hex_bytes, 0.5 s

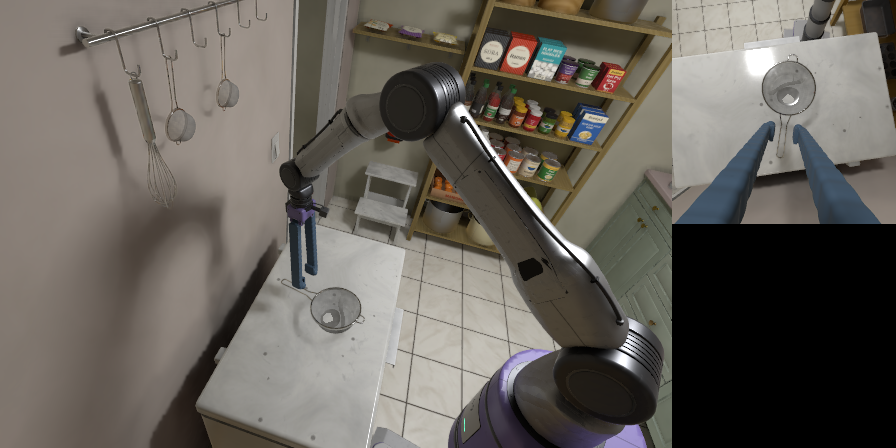R 2 955 808, 10 99 -6, -51 0 -86, 48. Camera 1112, 8 66 75, 99 -12 0

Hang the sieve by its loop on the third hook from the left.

7F88038867FB807807BF3
